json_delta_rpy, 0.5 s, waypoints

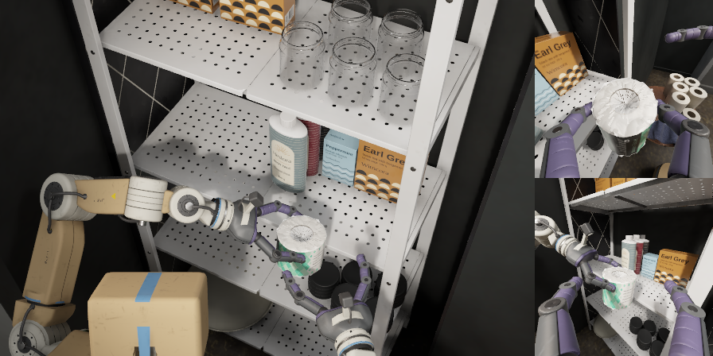R 387 -198 527, 74 66 -11, 66 -75 0, 121, tips 0 -69 146, 0 68 147. L 464 -105 472, 41 -79 -45, -88 -47 1, 80, tips 0 50 146, 0 -47 147. Camera -234 -442 1589, 55 32 -77, 47 -88 -2

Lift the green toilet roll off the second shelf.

{"right": {"position": {"x": -0.3, "y": -0.1, "z": 0.2}, "thumb": {"thumb_x": 0.0, "thumb_y": -0.3, "thumb_z": -0.1}, "index": {"index_x": 0.0, "index_y": 0.9, "index_z": 0.2}}, "left": {"position": {"x": 8.3, "y": -13.0, "z": 83.7}, "rotation": {"roll": -1.7, "pitch": -1.7, "yaw": -7.9}, "grip": 0.52, "thumb": {"thumb_x": 0.0, "thumb_y": -12.0, "thumb_z": 0.3}, "index": {"index_x": 0.0, "index_y": 18.5, "index_z": -0.8}}}
